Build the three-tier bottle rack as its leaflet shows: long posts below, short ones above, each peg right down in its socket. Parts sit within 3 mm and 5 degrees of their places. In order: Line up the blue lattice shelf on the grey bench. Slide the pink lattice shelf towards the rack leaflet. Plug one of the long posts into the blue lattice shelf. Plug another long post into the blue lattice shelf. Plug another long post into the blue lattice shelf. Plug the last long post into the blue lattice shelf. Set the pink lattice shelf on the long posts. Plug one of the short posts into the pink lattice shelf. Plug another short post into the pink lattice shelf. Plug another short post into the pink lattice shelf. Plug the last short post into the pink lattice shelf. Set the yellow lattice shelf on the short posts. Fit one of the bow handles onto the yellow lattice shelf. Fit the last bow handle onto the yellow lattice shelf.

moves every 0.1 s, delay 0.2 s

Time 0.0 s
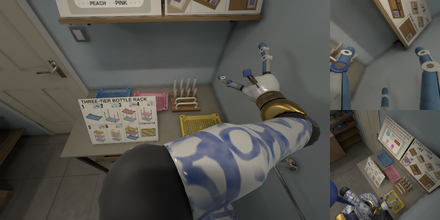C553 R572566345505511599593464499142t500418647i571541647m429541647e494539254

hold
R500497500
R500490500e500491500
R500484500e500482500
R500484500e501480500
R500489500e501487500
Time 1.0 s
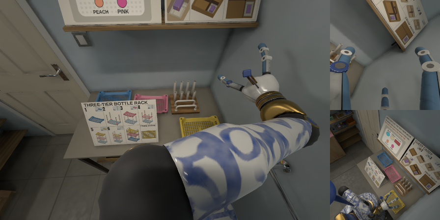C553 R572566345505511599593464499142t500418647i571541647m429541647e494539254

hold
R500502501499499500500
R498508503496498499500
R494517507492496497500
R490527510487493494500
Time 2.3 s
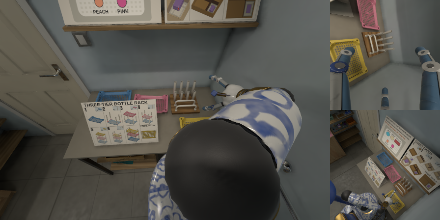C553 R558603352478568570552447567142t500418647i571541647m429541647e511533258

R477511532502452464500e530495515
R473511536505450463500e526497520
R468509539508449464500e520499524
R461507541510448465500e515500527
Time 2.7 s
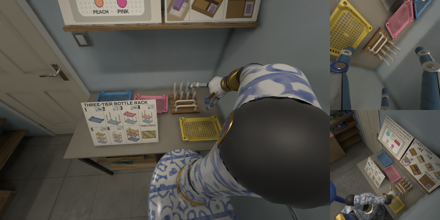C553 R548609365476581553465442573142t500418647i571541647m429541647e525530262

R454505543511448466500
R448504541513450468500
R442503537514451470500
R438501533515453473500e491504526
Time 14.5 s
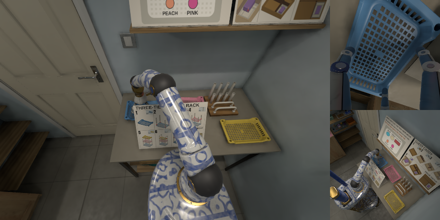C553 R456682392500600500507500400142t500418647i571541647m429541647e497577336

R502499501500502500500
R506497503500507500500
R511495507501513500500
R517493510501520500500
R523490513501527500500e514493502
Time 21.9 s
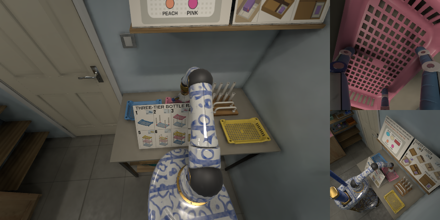C553 R534693408500600501508499600142t500418646i571541646m429541646e533578344

Rt500501500i499500500m503498501
R500494499t500507500i494497500m507496500
R500485499t500512500i490494500m511493500
R501476500t500511500i490494500m510494500
R503472501501500500500t500509500i490494500m510494500
R508472502505498498500t500506500i490494500m511494500
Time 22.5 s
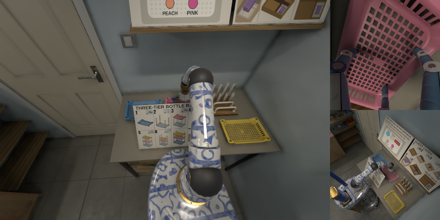C553 R534692407500600500508500600137t500423647i567539647m435538647e533576343

R515475503510495496500t500505500i490494500m510494500
R519477504513494495500t500505500i490494500m510494500
R522478504514493494500t500507500i490494500m511494500
R523478504515493494500t500508500i490494500m511494500
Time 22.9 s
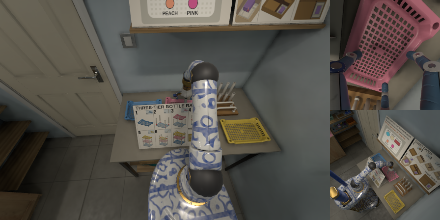C553 R537679409503600509504491600106t500436647i552530647m450529647e533566338

R522478504515493495500t500509500i490494500m510494500
R523478505514493494500t500509500i490494500m510494500
R523478505514493494500t500509500i489494500m510494500
R526476506513492494500t500509500i489494500m511494500
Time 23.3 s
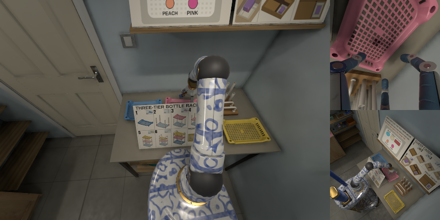C553 R547669411509595531492469595081t500445647i540523647m462522647e536556329

R531472508511490494500t500512500i489494500m506497500
R536470510506489494500t500512500i495497500m505497500
R538470510500488494500t500512500i496498500m503498500
R538471511494488495500t500506500m501499500
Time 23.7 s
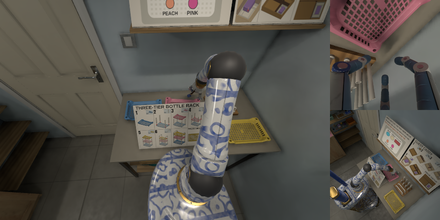C553 R559657415512586550477453585054t500457647i528516647m473515647e542550322

R536474511490489495500t500510497i485492494m514492494
R534477511488490496500t500503500i499499500m501500500
R532478511487490496500t500504499i497498499m503498499
R530483512486491497500t500510497i491495496m509495496
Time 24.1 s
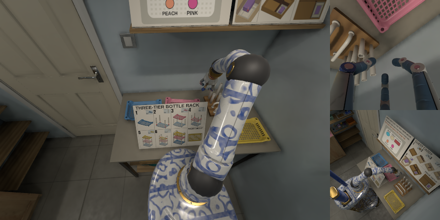C553 R575645419511588546458462583037t500470646i521512646m479512646e554551319

R527491515486493498500t500501500i504502501m496502501
R519501516488495500500t500498502
R510509514491498502500i509505503
R504510510495500502500t500498501
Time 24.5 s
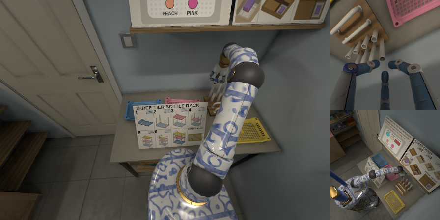C553 R589638424510596528446482582021t500478644i515508643m485509643e561563329

hold
R499502501
hold
hold
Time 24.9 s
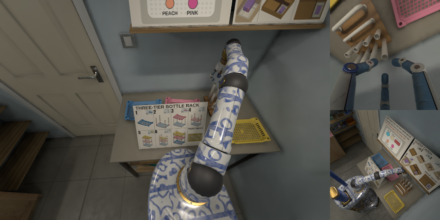C553 R592641428507598519444488582037t500473647i523513646m477513646e563578338

hold
R500506500
R500513500
R501518499
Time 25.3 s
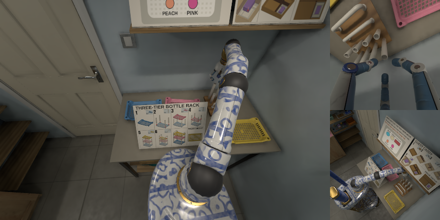C553 R592641428507598519444488582037t500473647i523513646m477513646e563578338

R501519499
R501518500
R501518500t500503500i498499500m501499500
R501517500t500505500i496498500m503498500
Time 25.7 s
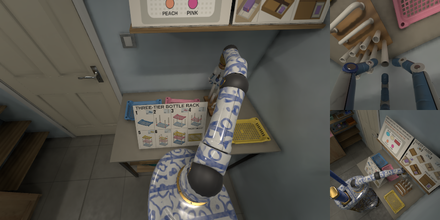C553 R592649428507598519444488582038t500473647i523513646m477513646e564579338

R501514500t500505500
R500508499t500505500i496498500m503498500
Rt500505500i496498500m503498500
Rt500505500i496498500m503498500
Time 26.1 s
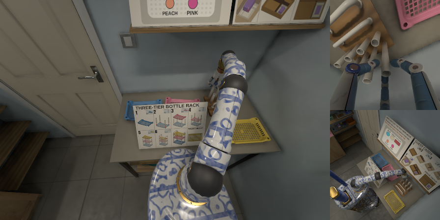C553 R592656428507598519444488582030t500478647i520511646m479512646e564581338

R500500500t500505500i496498500m503498500
Rt500505500i496498500m504498500
Rt500501500i500499500
Rt500499500i501500500m504498501
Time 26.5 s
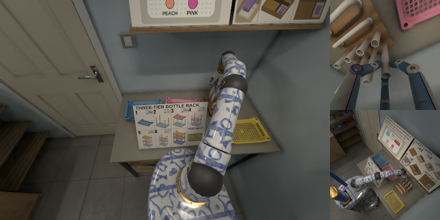C553 R592656428507598519444488582020t500484647i516510647m483510646e564580338

Rm504498500
Rm505498500
Rt500504498i495497498m504498498
R500498500t500508496i490494495m508496495
